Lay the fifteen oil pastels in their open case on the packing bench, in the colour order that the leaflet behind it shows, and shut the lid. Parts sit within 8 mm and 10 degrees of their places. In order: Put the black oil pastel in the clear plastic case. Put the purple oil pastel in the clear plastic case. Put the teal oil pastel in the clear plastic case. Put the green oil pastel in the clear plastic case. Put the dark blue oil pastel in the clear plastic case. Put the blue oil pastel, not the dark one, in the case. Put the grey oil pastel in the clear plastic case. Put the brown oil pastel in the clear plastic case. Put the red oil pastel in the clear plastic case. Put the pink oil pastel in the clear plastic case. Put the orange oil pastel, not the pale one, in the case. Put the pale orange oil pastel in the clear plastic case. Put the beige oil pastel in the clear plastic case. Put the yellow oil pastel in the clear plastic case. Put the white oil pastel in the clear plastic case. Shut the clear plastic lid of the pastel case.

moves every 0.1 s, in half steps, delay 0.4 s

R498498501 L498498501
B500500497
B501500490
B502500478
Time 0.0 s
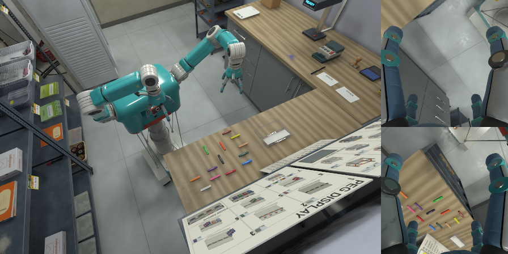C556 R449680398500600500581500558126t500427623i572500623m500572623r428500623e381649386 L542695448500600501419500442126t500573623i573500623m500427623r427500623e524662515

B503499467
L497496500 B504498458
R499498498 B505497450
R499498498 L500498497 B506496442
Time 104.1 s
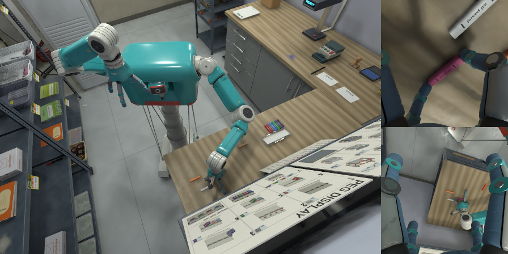C556 R430631385500600500600500494126t500427623i572500623m500572623r428500623e370613408 L513754338500600500409500459058t500535623i596500609m500464623r403500608e551703399

Li494500505r505500504
L501490502i496500503r505500504
L501476502i497500502r506500504e500500500
L512464511500494500500
L527460527500484500500i498500501
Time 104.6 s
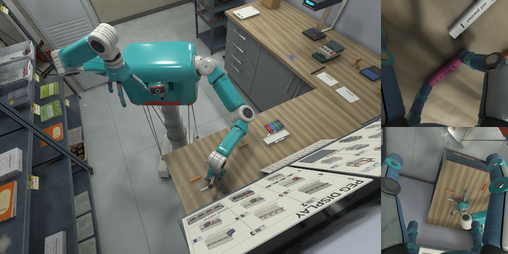C556 R430631385500600500600500494126t500427623i572500623m500572623r428500623e370613408 L513754338500600500409500459056t500534623i590500614m500465623r409500613e551704399

L551460546498472501500i497500502r504500502
L576464567498460501500
L593472582498450501500i497500502r504500502e593472584
L599480589498446501500e594462599
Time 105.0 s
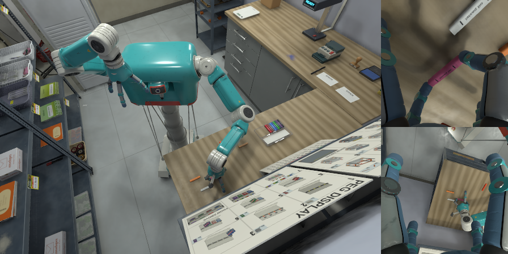C556 R429631384500600500600500494126t500427623i572500623m500572623r428500623e370613408 L514749339500600500410500456056t500534623i587500616m500465623r415500617e554703401

L599488589498444501500
L601494591500444503500
L599496589500446503500e558464618
L595498587498448501500e544458614
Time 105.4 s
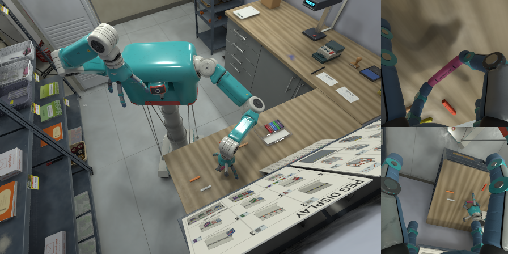C556 R430631385500600500600500494126t500427623i572500623m500572623r428500623e370613408 L531742354499600498428498430056t500534623i584500618m500465623r419500619e572697418

L594500586498448501500e534452614
L593502584500448500500e521472610
L593508584499448498500e506500609
L598510588499446498500e498510611
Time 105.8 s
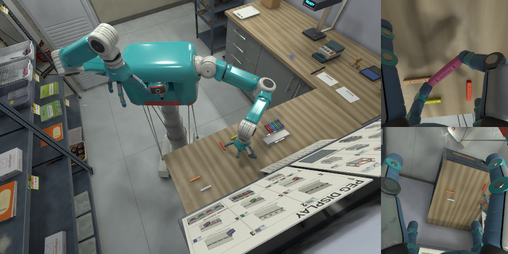C556 R430631385500600500600500494126t500427623i572500623m500572623r428500623e370613408 L555742375498600496467496406056t500534623i583500619m500465623r420500619e585689444

L599510589499446498500
L594510586500450500500
L581508573499456498500
L558506551500468497500
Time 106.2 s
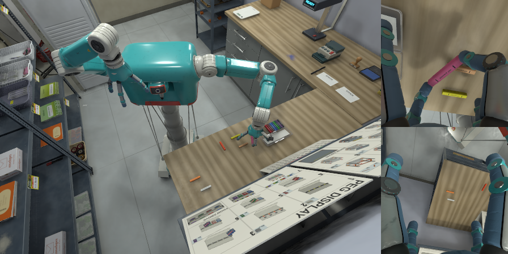C556 R430631385500600500600500494126t500427623i572500623m500572623r428500623e370613408 L573743390500600494501494400056t500534623i583500619m500465623r420500619e588686468

L533504530502482499500
L514502514500492500500
L504500505500498500500
hold
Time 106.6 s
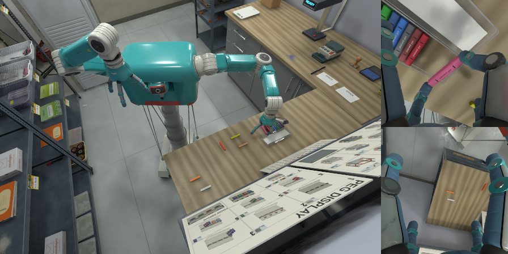C556 R430631385500600500600500494126t500427623i572500623m500572623r428500623e370613408 L591745407502600493535493407056t500534623i583500619m500465623r420500619e585688484

hold
hold
hold
hold
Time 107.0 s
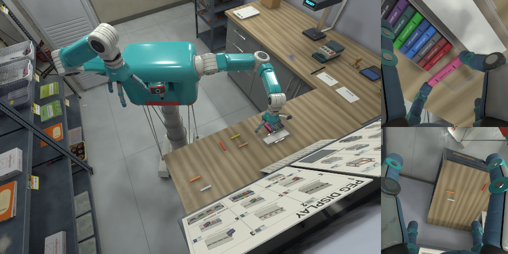C556 R430631385500600500600500494126t500427623i572500623m500572623r428500623e370613408 L594746409503600494540493409056t500534623i583500619m500465623r420500619e585688485

L497498500
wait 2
L501512502
L504524502499498498500
L503524503
L501518502
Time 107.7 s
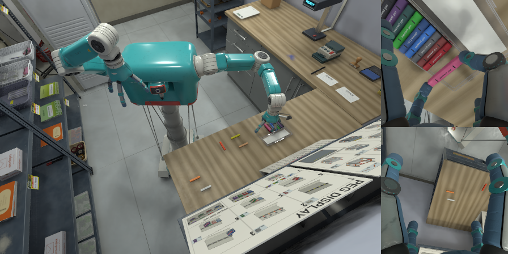C556 R430631385500600500600500494126t500427623i572500623m500572623r428500623e370613408 L594746409503600494540493409056t500534623i583500619m500465623r420500619e585689485

L501510504501500502500
L502504506
L501502504505500503500
L500500500509500505500t500496499m500507498r501500501
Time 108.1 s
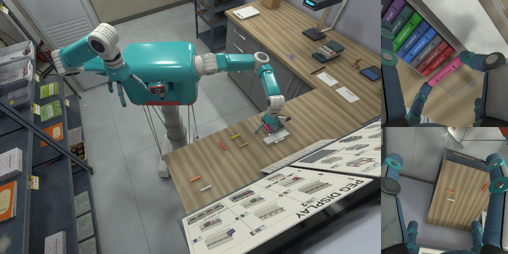C556 R430631385500600500600500494126t500427623i572500623m500572623r428500623e370613408 L595751409503600493541492409056t500534623i583500619m500465623r420500619e584691485

L500498497508500504500t500499500m500502500r501500500
Lt500501500m500499500r500500499
Lt500502500m500498500r499500500
Lt500503500m500497500
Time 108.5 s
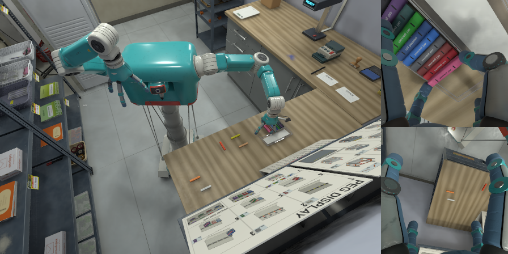C556 R430631385500600500600500494126t500427623i572500623m500572623r428500623e370613408 L595752410501600496541496409056t500534623i583500619m500465623r420500619e585690483

hold
Lt500502500i504500498r496500498
L498496501t500503500i508500494m500497500r492500495
L498486501t500503500i508500494r489500492
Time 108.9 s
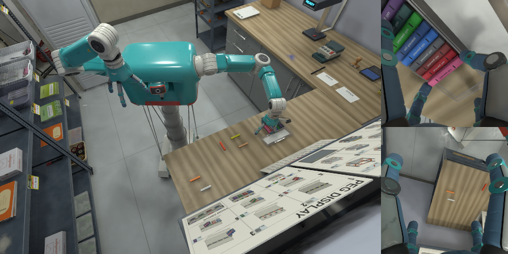C556 R430631385500600500600500494126t500427623i572500623m500572623r428500623e370613408 L595752410500600499541499409060t500536623i583500619m500463623r419500619e585690482

L496476501i507500494r491500493
L479468494i507500494r493500494
L456466484r495500496
L427468472
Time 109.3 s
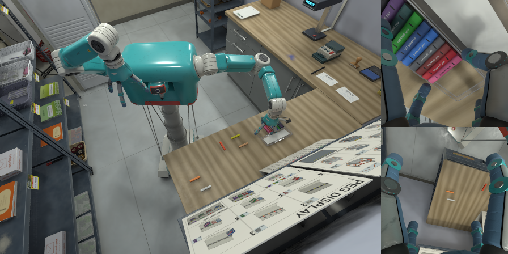C556 R430631385500600500600500494126t500427623i572500623m500572623r428500623e370613408 L595751410500600499541499409065t500539623i587500616m500461623r414500617e585690482

L403472464r498500498
L390480458i501500499
L388488458501500502500
L385496458e505510421
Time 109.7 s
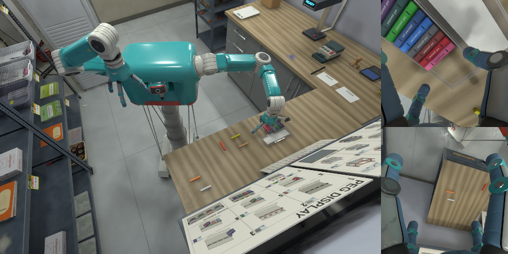C556 R430631385500600500600500494126t500427623i572500623m500572623r428500623e370613408 L588745408501600499541499409068t500541623i595500610m500459623r405500610e586687480

L383504459501500502500r498500498e497524412
L383510459r498500498e488540404
L386510459r498500498e477554403
L393510461r498500498e465566407
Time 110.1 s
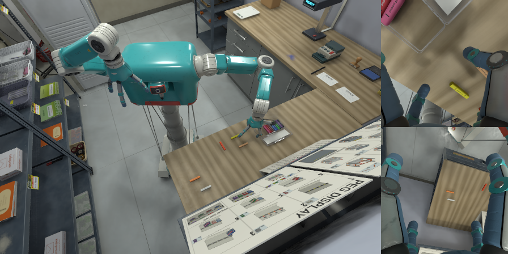C556 R430631385500600500600500494126t500427623i572500623m500572623r428500623e370613408 L565742399501600499541499409068t500541623i596500609m500459623r407500611e588687466

L403508464r496500496e463548411
L427508474e474518431
L455504486501500502500e486504457
L481500495e492506484
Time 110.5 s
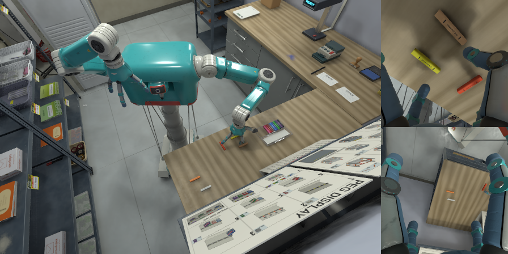C556 R430631385500600500600500494126t500427623i572500623m500572623r428500623e370613408 L540744390501600500541499409068t500541623i596500608m500459623r408500612e583698445

hold
hold
hold
L501512502
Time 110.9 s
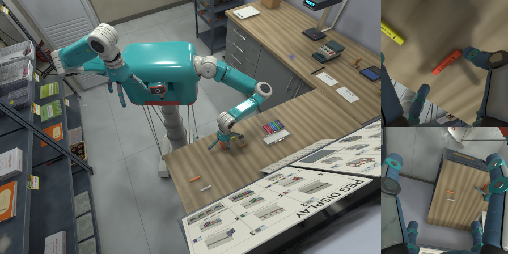C556 R429631385500600500600500494126t500427623i572500623m500572623r428500623e370613408 L526746385500600500541500409068t500541623i596500608m500459623r408500612e579701434

L501526502500502500500
L500530503
L501526502t500496500m500504500
L501520502t500495500m500505500
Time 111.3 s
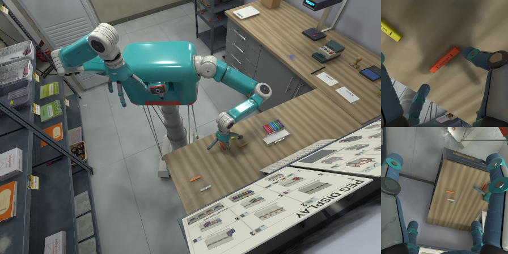C556 R430631385500600500600500494126t500427623i572500623m500572623r428500623e370613408 L526746385500600500541500409068t500541623i596500608m500459623r408500612e579701435

L500510503t500495500
Lt500496500m500505500
Lr496500497
L500498500t500494498i498500502m500509498r499500499
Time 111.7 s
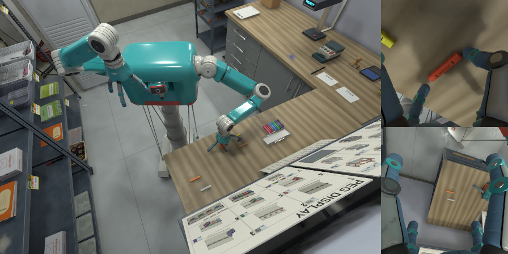C556 R430631385500600500600500494126t500427623i572500623m500572623r428500623e370613408 L527753385500600500541500409065t500539623i596500608m500461623r408500612e578704436

Li496500503r502500501
L500496500t500493498i495500504m500509498r505500504
L501482502t500494499i495500504r505500504
L505468503i495500503r505500504
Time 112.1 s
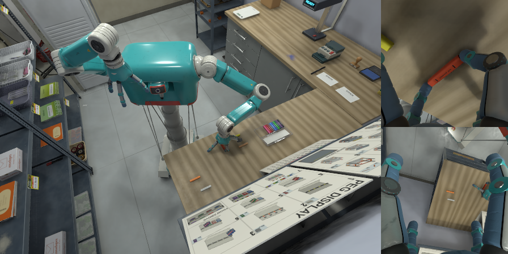C556 R430631385500600500600500494126t500427623i572500623m500572623r428500623e370613408 L527754386500600500541500409057t500535623i596500609m500465623r406500611e578704436

L520462509i495500503r505500504
L540460517497500500500i495500503
L568462527
L593466535497500500500r499500500
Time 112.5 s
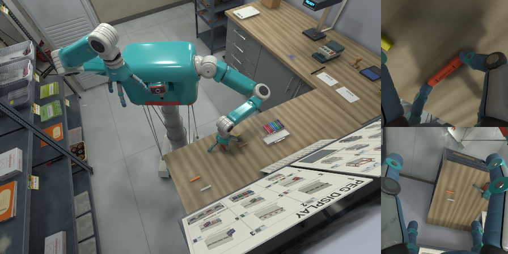C556 R430631385500600500600500494126t500427623i572500623m500572623r428500623e370613408 L527752386500600500541500409056t500534623i591500612m500465623r411500614e579703436

L604476539496500498500e535416596
L607486539i498500502e518456597
L611496541497500497500e506490601
L612504542497500497500e498502595
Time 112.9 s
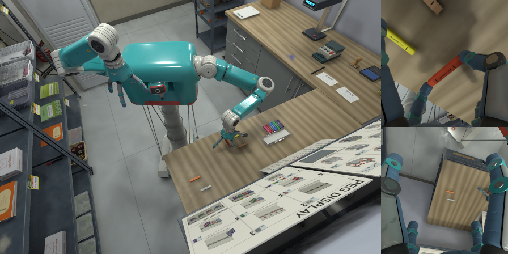C556 R430631385500600500600500494126t500427623i572500623m500572623r428500623e370613408 L538744389500600499541499409056t500534623i586500615m500465623r415500617e586689448

L612508542497500497500i496500502
L608508540497500497500i495500503
L601508538497500497500
L590510534
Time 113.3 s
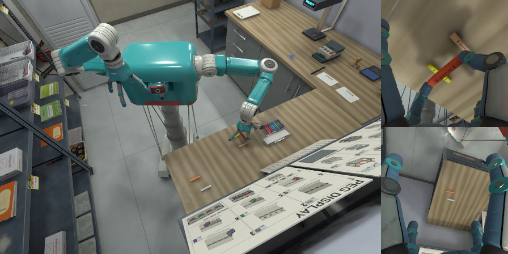C556 R430631385500600500600500494126t500427623i572500623m500572623r428500623e370613408 L561742397501600496540496409056t500534623i584500617m500465623r415500617e588683469

L566508526499500498500
L540504517
L519500508
hold
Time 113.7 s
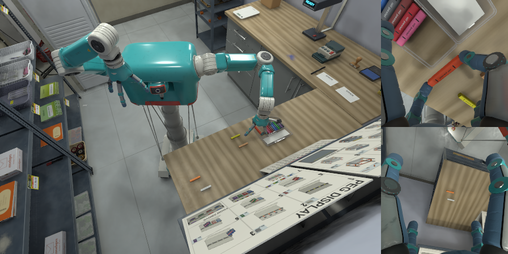C556 R430631385500600500600500494126t500427623i572500623m500572623r428500623e370613408 L584744405502600494540494409056t500534623i580500620m500465623r415500617e586685482

hold
L498498501499500498500
hold
hold
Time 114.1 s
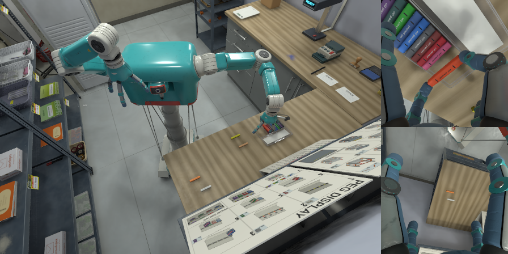C556 R430631385500600500600500494126t500427623i572500623m500572623r428500623e370613408 L592746408502600494540493409056t500534623i579500620m500465623r415500617e586685484

L501512502
L503524503500498500500
L503526503
L501518502
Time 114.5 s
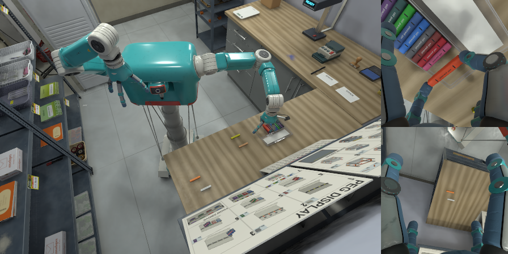C556 R430631385500600500600500494126t500427623i572500623m500572623r428500623e370613408 L591746408503600493540493409056t500534623i579500620m500465623r415500617e585685484

L500510503
L499502506503500500500
L501502504508500504500
L501502502509500505500t500495499m500506499r499500499
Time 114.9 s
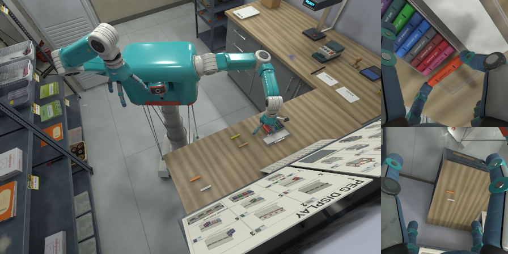C556 R430631385500600500600500494126t500427623i572500623m500572623r428500623e370613408 L592750409503600493541493409056t500534623i579500620m500465623r415500617e585687484

L502500499t500498500m500502500r499500500
L500498500504500502500t500501500m500499500
Lt500502500m500498500r499500499
L500498500500500500500t500503500m500497500
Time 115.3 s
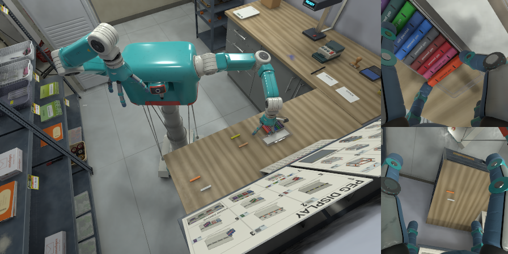C556 R430631385500600500600500494126t500427623i572500623m500572623r428500623e370613408 L592752409501600498541498409056t500534623i579500620m500465623r415500617e586687482

Lr501500501
Lt500502500i505500497r498500499
L500494500t500503500i510500494m500497500r493500495
L500484500t500503500i513500492r492500493
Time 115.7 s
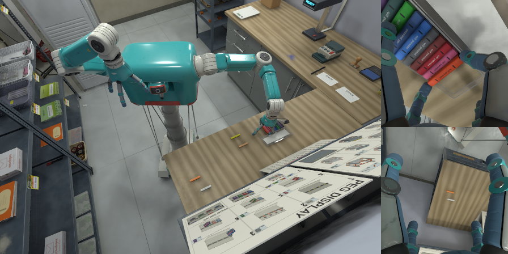C556 R430631385500600500600500494126t500427623i572500623m500572623r428500623e370613408 L592752409500600500541500409060t500536623i579500620m500463623r415500617e586686481

L496474498500502500500i511500492r493500494
L480468488500508500500i508500494r494500495
L460466473500518500500r494500495
L435468455500528500500r494500495
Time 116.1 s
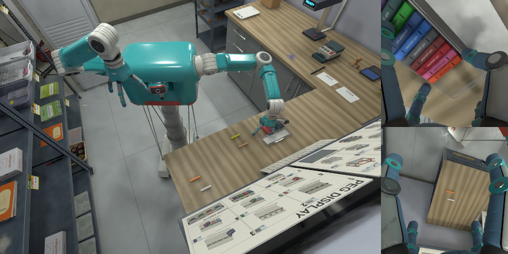C556 R430631385500600500600500494126t500427623i572500623m500572623r428500623e370613408 L592751409500600499541499409065t500539623i585500617m500461623r411500615e586686481

L412472440500536500500i502500498r497500497
L400480432500542500500r499500499
L398488429500544500500i501500499
L400492432501542502500i503500497e498508403
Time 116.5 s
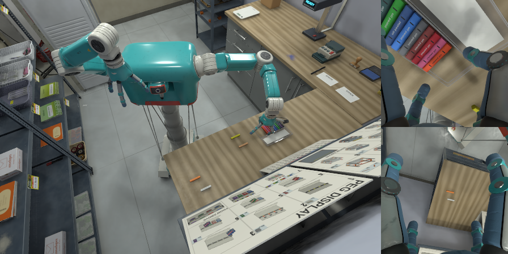C556 R430631385500600500600500494126t500427623i572500623m500572623r428500623e370613408 L586745405500600499532499405068t500541623i594500610m500460623r405500610e588683476

L403496435500540503500i503500497e488540406
L401498434498542501500e477558403
L399498430498544501500i503500497e466564399
L395496429498544501500i502500498e454562393
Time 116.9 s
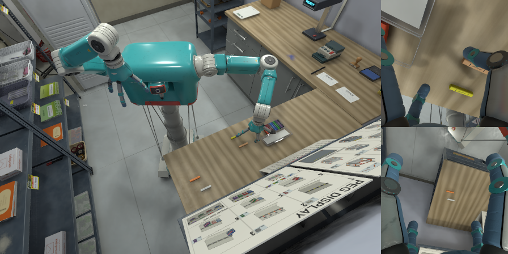C556 R430631385500600500600500494126t500427623i572500623m500572623r428500623e370613408 L565742390501600500502500400068t500541623i594500611m500460623r404500608e589680456

L396496430500542500500
L396496430500544500500
L396498430498544501500
L394500431498544501500i502500498e431504404
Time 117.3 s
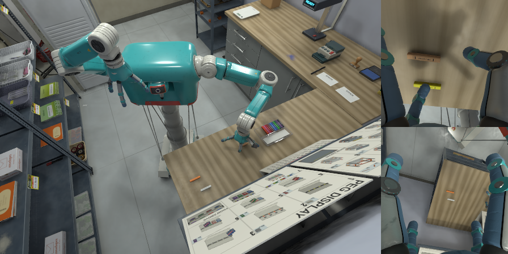C556 R430631385500600500600500494126t500427623i572500623m500572623r428500623e370613408 L544742376500600500471500404068t500541623i594500610m500460623r404500608e581693434

L397504432498544501500
L397506432498542501500
L396510433500542500500i502500498
L403508435500542500500
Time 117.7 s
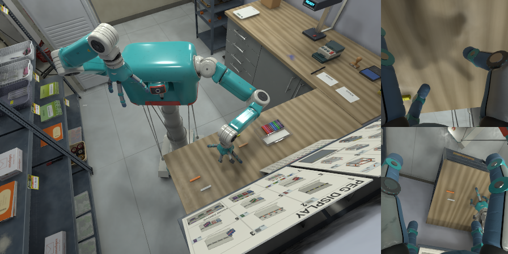C556 R430631385500600500600500494126t500427623i572500623m500572623r428500623e370613408 L521742361500600500441500419068t500541623i594500611m500460623r404500608e567699411

L409508440498538501500
L433506457497528500500i502500498
L457504473497518500500
L480500488498510501500i502500498
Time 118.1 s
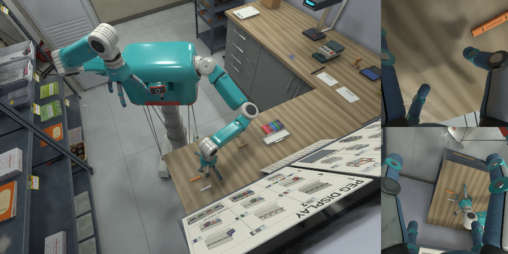C556 R430631385500600500600500494126t500427623i572500623m500572623r428500623e370613408 L499744346500600501419501442068t500541623i593500612m500460623r404500608e547699394

Li502500498
hold
hold
Li504500497
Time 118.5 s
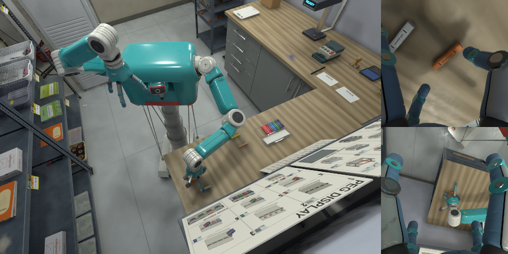C556 R429631385500600500600500494126t500427623i572500623m500572623r428500623e370613408 L486746337501600500409501459068t500541623i591500613m500460623r404500608e535697389

hold
hold
Li503500497
Li503500497
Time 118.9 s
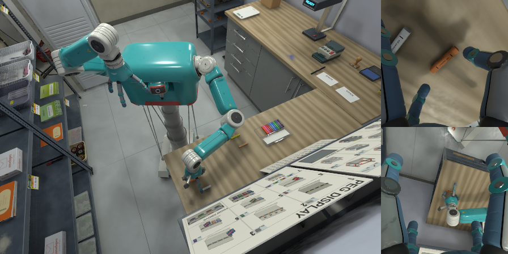C556 R430631385500600500600500494126t500427623i572500623m500572623r428500623e370613408 L486746337500600500409500459068t500541623i590500614m500460623r404500608e536697389

Li503500497
hold
hold
L501508502
